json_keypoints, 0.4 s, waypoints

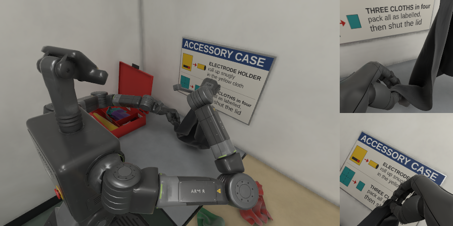R 553 -140 1218, 61 29 -74, 74 12 66, 1, tips 16 43 122, 22 58 125, 4 59 125, -13 54 122, -27 56 109. L 535 -2 962, 5 -57 -82, -99 9 -13, 0, tips 16 -43 122, 22 -57 126, 4 -56 124, -13 -52 122, -28 -54 109. Base. Camera -92 -469 1559, 64 54 -55, 67 -74 5
{"right": {"points": [480.2, -174.0, 1306.7, 545.7, -140.9, 1211.2, 560.9, -138.5, 1224.7], "thumb": [16.4, 42.9, 121.8], "index": [21.6, 58.0, 125.1], "middle": [4.4, 58.8, 124.6], "ring": [-12.6, 54.1, 121.8], "little": [-27.3, 55.5, 109.4]}, "left": {"points": [528.4, 66.3, 1060.0, 525.0, -1.2, 960.3, 544.8, -2.9, 962.8], "thumb": [15.9, -43.2, 122.3], "index": [21.9, -56.6, 125.5], "middle": [3.7, -56.1, 124.2], "ring": [-12.6, -51.9, 122.0], "little": [-27.9, -53.9, 109.4]}, "base": [0.0, 0.0, 0.000]}

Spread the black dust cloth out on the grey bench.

{"right": {"points": [499.0, -199.0, 1282.0, 557.2, -159.8, 1184.1, 572.9, -157.8, 1196.3], "thumb": [17.0, 54.2, 116.8], "index": [20.3, 49.3, 121.4], "middle": [4.6, 54.7, 122.9], "ring": [-12.6, 53.9, 121.8], "little": [-27.2, 55.5, 109.4]}, "left": {"points": [533.5, 87.7, 1100.4, 540.8, 34.6, 992.6, 560.4, 33.2, 996.5], "thumb": [16.9, -57.2, 116.3], "index": [20.6, -47.1, 121.9], "middle": [4.2, -53.2, 123.3], "ring": [-12.6, -51.8, 122.0], "little": [-27.8, -54.2, 109.4]}}
